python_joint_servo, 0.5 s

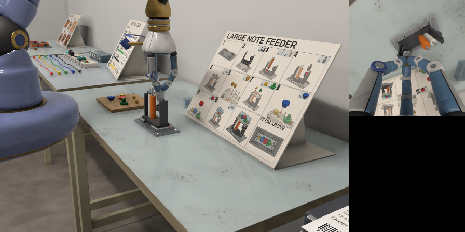R joints -36 33 -71 118 38 56 -85, 419 -139 129, 0 -1 -100, 87 49 0, 2, tips 0 -9 146, 8 5 146, -9 4 146. Torso joints 500. Base. Camera 10 -937 340, 47 82 -32, 87 -49 1
arm.servo_j([-0.620, 0.574, -1.233, 2.061, 0.660, 0.977, -1.477])
arm.gripper.move(0.002)
arm.move_thumb(0.000, -0.009, 0.146)
arm.move_index(0.008, 0.005, 0.146)
arm.move_middle(-0.009, 0.004, 0.146)
torso.move(0.500)
base.move(0.000, 0.000, 0.000)

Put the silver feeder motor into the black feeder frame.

arm.servo_j([-0.590, 0.591, -1.194, 2.073, 0.687, 0.945, -1.498])
arm.gripper.move(0.000)
arm.move_thumb(0.000, 0.000, 0.142)
arm.move_index(-0.003, -0.002, 0.139)
arm.move_middle(0.002, -0.002, 0.140)
